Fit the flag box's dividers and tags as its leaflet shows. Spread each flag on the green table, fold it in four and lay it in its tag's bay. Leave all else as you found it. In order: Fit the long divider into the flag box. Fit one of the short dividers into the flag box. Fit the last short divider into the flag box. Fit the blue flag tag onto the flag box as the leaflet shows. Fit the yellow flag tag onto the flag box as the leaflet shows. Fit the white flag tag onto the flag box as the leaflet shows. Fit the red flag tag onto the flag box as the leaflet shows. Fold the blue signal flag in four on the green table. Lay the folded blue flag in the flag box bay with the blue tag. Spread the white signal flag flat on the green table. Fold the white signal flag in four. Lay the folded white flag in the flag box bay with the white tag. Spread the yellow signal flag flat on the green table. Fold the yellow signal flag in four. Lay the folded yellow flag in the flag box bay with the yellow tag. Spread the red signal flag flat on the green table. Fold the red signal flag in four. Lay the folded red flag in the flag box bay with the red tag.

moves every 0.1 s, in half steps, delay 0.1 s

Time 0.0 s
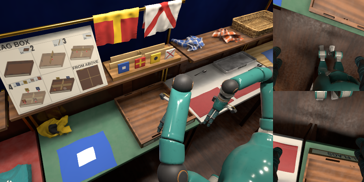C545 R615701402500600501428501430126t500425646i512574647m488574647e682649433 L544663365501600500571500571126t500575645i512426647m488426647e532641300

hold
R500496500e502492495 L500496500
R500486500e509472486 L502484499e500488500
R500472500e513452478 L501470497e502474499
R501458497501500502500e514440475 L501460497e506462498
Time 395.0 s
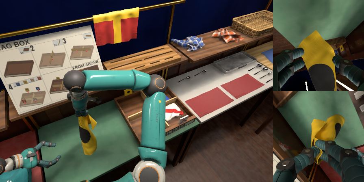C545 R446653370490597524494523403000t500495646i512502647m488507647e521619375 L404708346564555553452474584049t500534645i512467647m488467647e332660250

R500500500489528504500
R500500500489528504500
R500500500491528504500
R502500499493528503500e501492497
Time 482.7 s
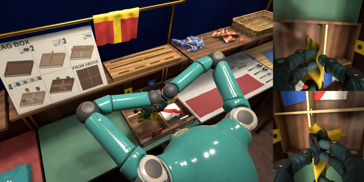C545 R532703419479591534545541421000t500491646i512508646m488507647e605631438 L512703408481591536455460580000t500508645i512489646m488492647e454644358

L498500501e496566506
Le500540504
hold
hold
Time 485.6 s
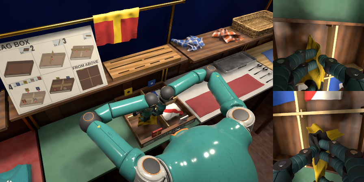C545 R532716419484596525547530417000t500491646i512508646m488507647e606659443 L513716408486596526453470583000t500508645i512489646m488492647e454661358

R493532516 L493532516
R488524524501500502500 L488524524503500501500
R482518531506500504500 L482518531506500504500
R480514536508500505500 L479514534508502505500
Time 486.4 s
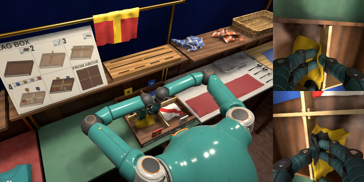C545 R526725431482594530546535418000t500491646i512508646m488507647e605664443 L506725420484594531454465581000t500508645i512489646m488492647e454665359

R480512538508500503500 L478512537508500503500
R480512538506500504500 L478512537506500504500
R478514538506500504500 L478512537506500504500
R480514538505500502500 L478514538505500502500
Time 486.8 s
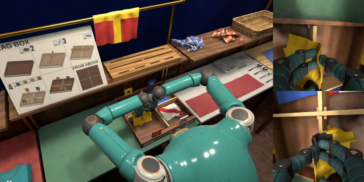C545 R520728440479591535545541421000t500491646i512508646m488507647e604665442 L501728429481591536455459579000t500508645i512489646m488492647e455667360

R480514538503500503500 L478516537
R480516538 L478514537503500501500
R480518538500500500500 L478516537500500500500
R480518538497500497500 L480518536497500499500
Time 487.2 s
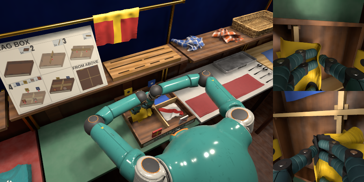C545 R516731447478591536545542421000t500491646i512508646m488507647e602667442 L497730436481591537455458579000t500508645i512489646m488492647e457668361

R480520538494500496500 L479520534494500496500
R480520536492500497500 L479520534492500497500
R480520536492500495500 L479522534492500495500
R481522535490500495500 L479522534489500494500
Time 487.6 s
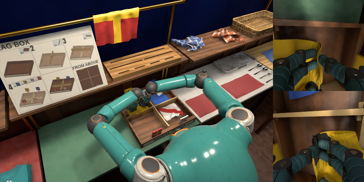C545 R512735455481593531546537419000t500491646i512508646m488507647e597670440 L493735444483593533454463581000t500508645i512489646m488492647e461670364

R481524535487500494500 L479524534486500492500
R483526534486500492500 L479524534486500492500
R484524530486500492500 L481526529486500492500
R486524525488500492500 L483526524487500494500
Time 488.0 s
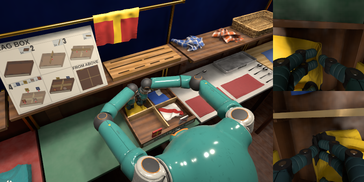C545 R508741462486597522548526416000t500491646i512508646m488507647e589672437 L489740451489597523452474584000t500508645i512489646m488492647e468673369

R490520519489500494500 L489522517490500495500
R494516513492500497500 L493516509492500497500
R498510507497500497500 L495508504
hold
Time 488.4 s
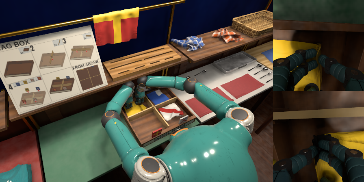C545 R506745465490598514549518415000t500491646i512508646m488507647e582674434 L487745454493598516452482586000t500508645i512489646m488492647e474675373

L498502501500498500500
hold
hold
R502500499m500493497 L499498498
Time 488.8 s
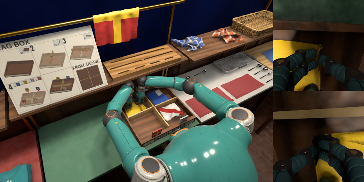C545 R506745465490598514549517415000t500491646i512508646m488507647e582674434 L487745454493598516451482585000t500508645i512489646m488492647e474675373

R502498499t500504498i500499499m500497498 L499496498t500497498i500503499m500504498
Rt500495499i500506500m500506499 Lt500506500i500497500m500495499
Rt500489500i500511501m500511500 Lt500511500i500492500m500490499
Rt500488500i500511500m500512500 Lt500512500m500489500
